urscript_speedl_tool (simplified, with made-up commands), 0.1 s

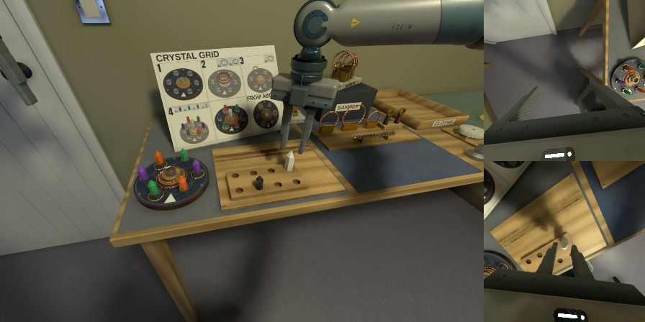R 131 284 425, 0 100 0, 89 0 -46, 35. L -519 156 398, 0 100 0, 98 0 21, 128. Base. Head -12 38. Camera 370, 0 62 79, 100 0 0

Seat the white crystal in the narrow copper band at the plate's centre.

right: speedl(in_tool([-0.003, -0.003, 0.091, 0.00, 0.00, 0.00]), a=5)
right: rq_move(185)
left: speedl(in_tool([0.000, 0.000, 0.000, 0.00, 0.00, 0.00]), a=5)
left: rq_move(0)
set_base([0.000, 0.000, 0.00])
set_head([0.00, 0.00])
